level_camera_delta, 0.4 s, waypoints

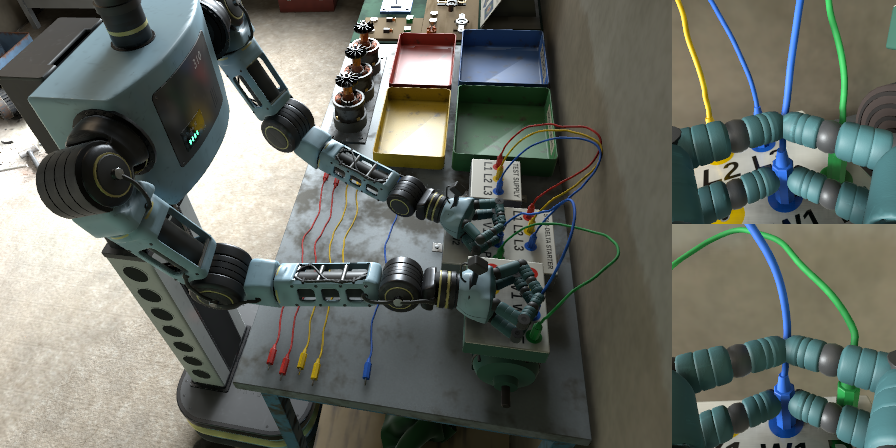R 258 684 421, 98 2 -19, -20 5 -98, 0, tips 19 -5 109, 19 7 109, -19 10 107, -19 -9 107. L 267 795 649, 86 3 -52, -52 8 -85, 0, tips 19 5 109, 19 -6 109, -19 -10 107, -19 10 107. Base. Camera 894, -7 75 66, 100 9 0

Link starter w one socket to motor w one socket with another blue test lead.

R501509500500500500500t500517481i500475469m500478475r500522474 L501510500500500500500t500493495i500510492m500507495r500493495 B500500500
